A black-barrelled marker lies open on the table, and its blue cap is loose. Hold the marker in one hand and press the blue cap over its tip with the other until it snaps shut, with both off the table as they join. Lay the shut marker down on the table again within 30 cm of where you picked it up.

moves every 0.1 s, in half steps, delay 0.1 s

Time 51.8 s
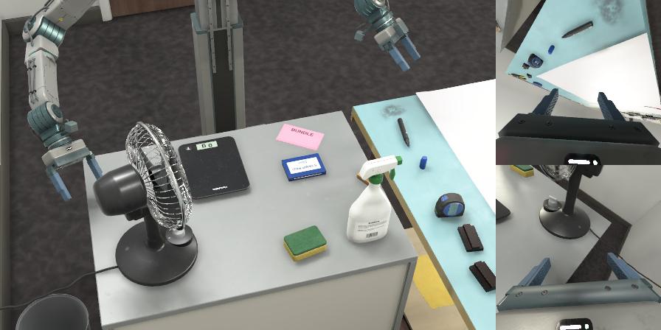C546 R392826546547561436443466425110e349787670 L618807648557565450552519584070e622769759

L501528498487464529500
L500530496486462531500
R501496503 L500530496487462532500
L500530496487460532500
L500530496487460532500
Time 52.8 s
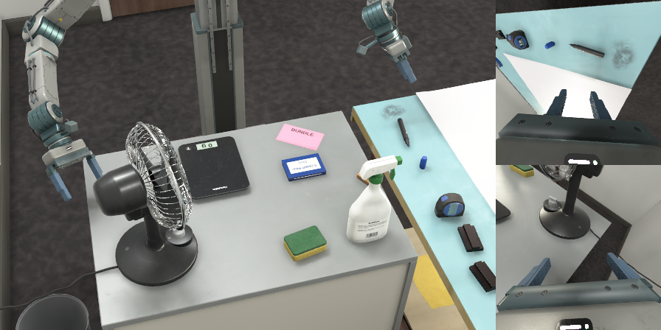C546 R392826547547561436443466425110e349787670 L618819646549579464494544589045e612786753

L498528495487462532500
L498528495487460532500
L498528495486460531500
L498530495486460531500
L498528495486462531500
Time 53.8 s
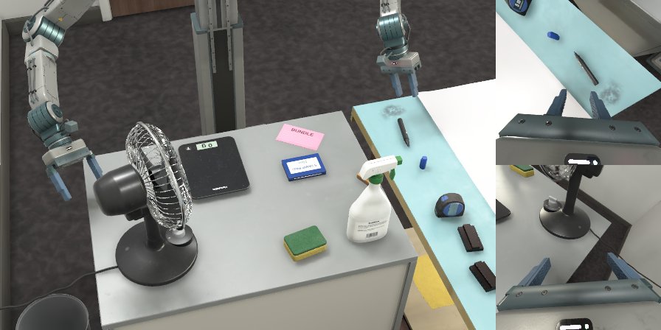C546 R392826547547561436443466425110e349787670 L618832642528591469429541557045e612788749

L498526492486462531500
L498528495486460531500
L498528492486460531500
L498528492486460531500
L498526492486462531500
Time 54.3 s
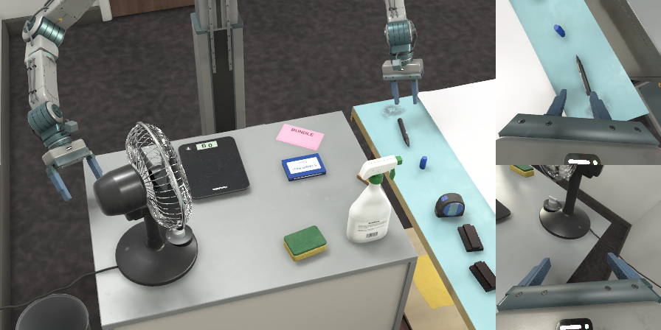C546 R393826547547561436443466425110e349787670 L617838641517593467409528531045e613787749

L498526492486462531500
L498524492486464531500
L498524492487464529500
L499518493489470524500
L500514496492478519500
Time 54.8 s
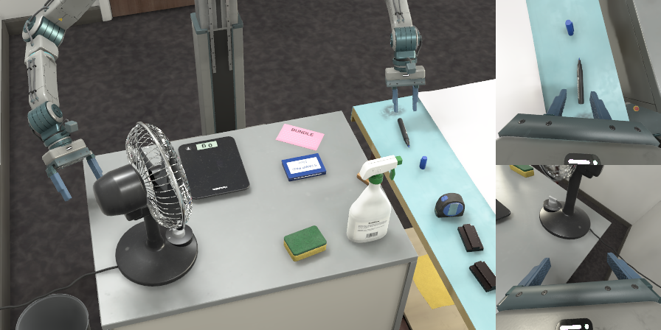C546 R392826547547561436443466425110e349787670 L617844638507592460400509504045e612787750

L499508497495486513500
hold
hold
hold
hold
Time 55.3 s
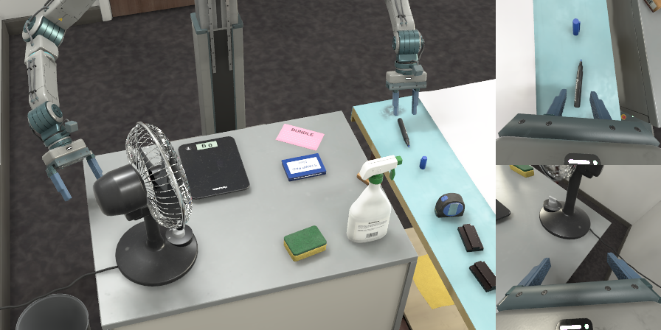C546 R393826547547561436443466425110e349787670 L617846637503591458400500493045e612787751

hold
hold
L500496504
hold
hold
L499496502
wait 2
L501502494
L500510487
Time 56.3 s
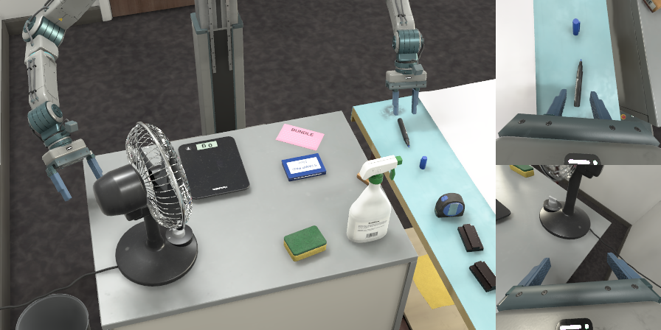C546 R393826547547561436443466425110e349787670 L617846638503591458400500493045e612786751

L501522473
L501534464
L500544457
L500550457
L500548466501502498500
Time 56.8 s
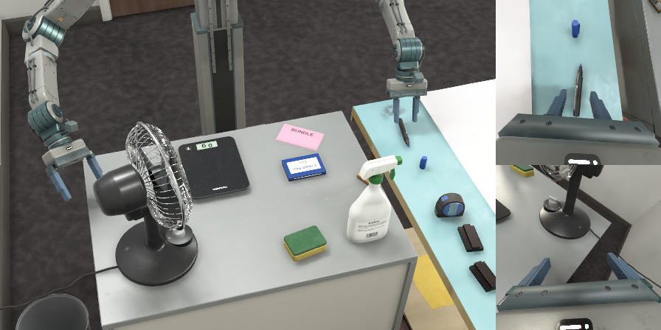C546 R392826547547561436443466425110e349787670 L617851632503591458400500493045e606795745

L499540477
L499526486
L499516493
hold
hold
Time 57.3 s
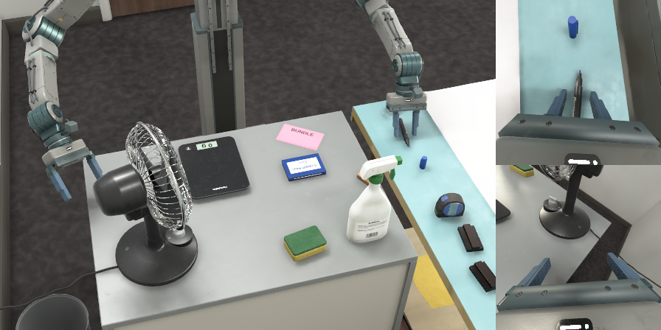C546 R392826547547561436443466425110e349787670 L617858627503591458400500494045e599803739

hold
L499498502500500500460
L499498502500500500460
L499498502500500500460
L501498503499500502465
hold
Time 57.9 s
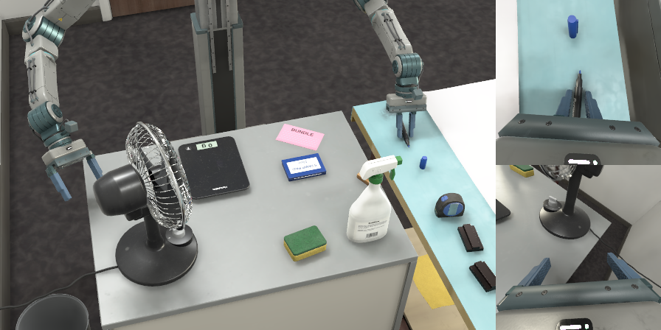C546 R392826547547561436443466425110e349787671 L617859627503591458400500494015e598803738

hold
hold
hold
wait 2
R513496509502500501500 L500484500
R528494520504502502460 L500464500
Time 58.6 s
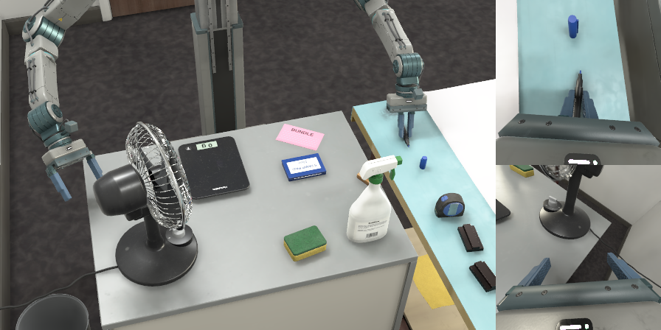C546 R392826547547561436443466425110e349787671 L617859627502591458400500494014e599803739

R556492535507504504460 L498434499498498499500
R580488550511506506460 L496410495499496502500
R602486564515506506500 L485396485496490507500
R616486572517506507500 L474396472494482515500
R624490574518504505460 L460406456490474522500
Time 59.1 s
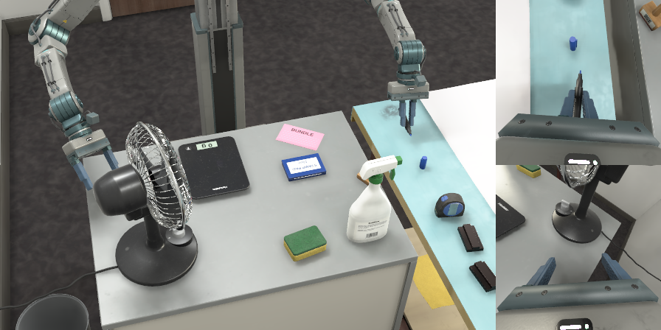C546 R406824555543566439442469425078e352790673 L616844625502590457400498490014e604798739

R628494574516504504475 L449418443488468526500
R630496570517504502500 L442428435487464529500
R633500569518502501500 L441436432487462532500
R635502566518502496500 L441442432486460534500
R638506561519500494500 L441446432486460534500
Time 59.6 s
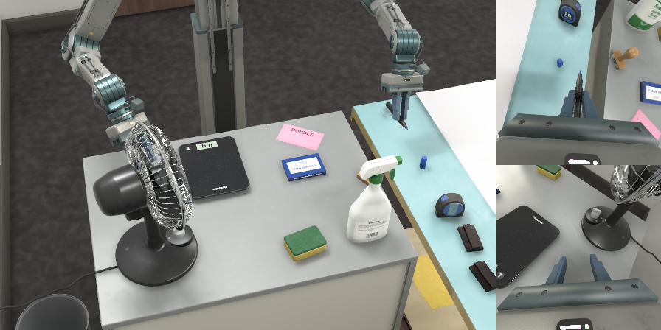C546 R432824569540574446441477423044e371807678 L606829613497586450408478469014e603801730

R642510554520498493500 L441452432486460531500
R645512547522496489500 L442456430486462531500
R648512537524494486500 L442460430486462531500
R650514526526494482500 L442464430486462531500
R650512513528492481500 L441470432487460532500
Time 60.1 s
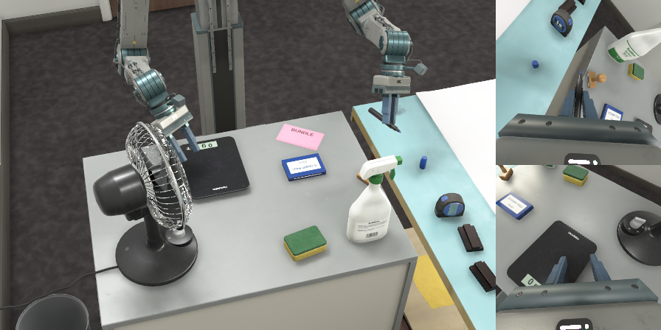C546 R461827579546578458441492420044e408821681 L594820599493580440427455449014e592809717

R649508501534492480500 L440474429486460534500
R648500487536492479500 L441480432486460534500
R646492474541492479500 L442484430486460531500
R640484460543492480500 L442490430486460531500
R635476452546492482500 L442494430486460531500
